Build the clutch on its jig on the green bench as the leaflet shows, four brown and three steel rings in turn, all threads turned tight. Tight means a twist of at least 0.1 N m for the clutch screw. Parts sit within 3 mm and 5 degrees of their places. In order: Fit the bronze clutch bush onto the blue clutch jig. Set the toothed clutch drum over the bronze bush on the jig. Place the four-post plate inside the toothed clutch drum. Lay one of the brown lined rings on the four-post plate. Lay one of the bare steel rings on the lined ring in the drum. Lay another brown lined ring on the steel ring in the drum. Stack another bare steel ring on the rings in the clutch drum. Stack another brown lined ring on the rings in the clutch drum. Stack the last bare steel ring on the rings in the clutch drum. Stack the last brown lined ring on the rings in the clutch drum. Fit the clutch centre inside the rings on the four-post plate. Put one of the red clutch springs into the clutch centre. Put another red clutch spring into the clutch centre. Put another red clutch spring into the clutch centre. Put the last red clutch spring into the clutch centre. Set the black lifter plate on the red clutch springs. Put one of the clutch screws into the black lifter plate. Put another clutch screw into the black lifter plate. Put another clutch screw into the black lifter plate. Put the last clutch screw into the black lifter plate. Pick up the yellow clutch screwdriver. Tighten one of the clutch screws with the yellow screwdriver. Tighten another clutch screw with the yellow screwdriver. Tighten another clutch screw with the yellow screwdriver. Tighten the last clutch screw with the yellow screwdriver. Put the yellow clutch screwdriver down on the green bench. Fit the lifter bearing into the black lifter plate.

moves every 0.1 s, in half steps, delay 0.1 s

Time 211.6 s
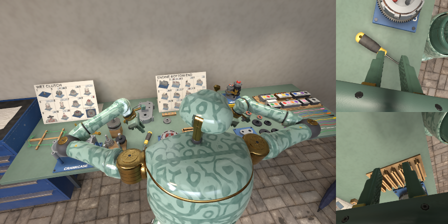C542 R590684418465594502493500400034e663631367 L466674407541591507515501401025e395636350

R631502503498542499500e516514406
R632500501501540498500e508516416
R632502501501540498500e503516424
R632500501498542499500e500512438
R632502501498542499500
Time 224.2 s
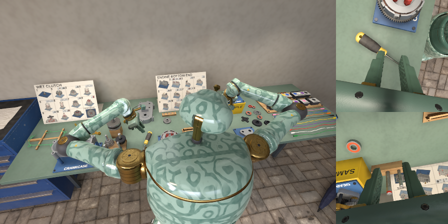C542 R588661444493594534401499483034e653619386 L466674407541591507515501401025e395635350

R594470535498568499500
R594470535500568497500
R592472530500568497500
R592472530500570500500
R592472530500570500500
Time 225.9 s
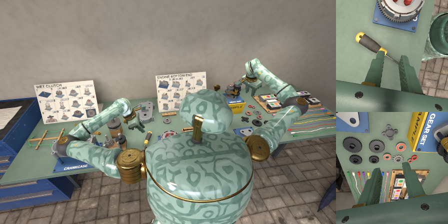C542 R636646461530594517452499588034e650612388 L466674407541591507515501401025e395635350

R498498499 B506509524
B508513534
B510516544
B512519552
B514522560
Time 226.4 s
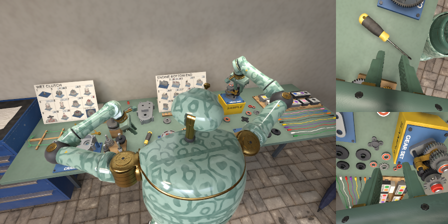C542 R616646473528594520444499583034e637613401 L452674403540591511525501403025e387635339

B515525567
B516528573
B517530578
B518531582
B518532584
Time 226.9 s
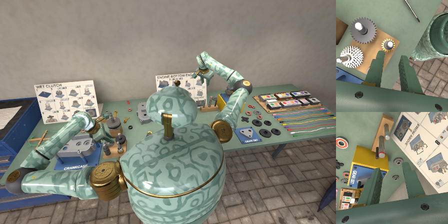C542 R561646494523594526425499567034e598612429 L418674386536591520548501412025e371635308

B518532585
B518532585
R500498497500500500500 B518532584
B518530580
B517529576
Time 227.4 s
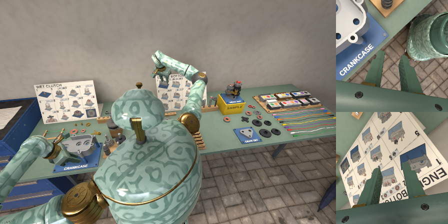C542 R487646500514594532409500541034e543612449 L384674354529591530572500430025e362635266

R503498500 B516527571
B514524564
B513521557
B511518548
B509515540
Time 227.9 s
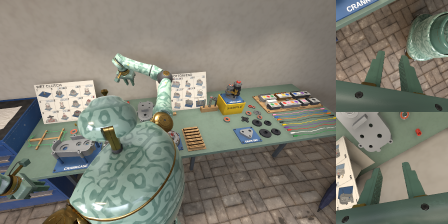C542 R429646488506594534402500518034e495612453 L364674321520591536587500450025e365635230

B507511530
B505508521
B503504511
hold
hold
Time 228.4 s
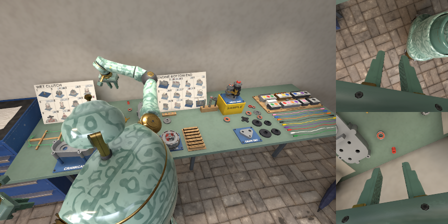C542 R406646479502594535400500508034e475612451 L359674307517591538591500459025e369635216

hold
hold
hold
hold
hold
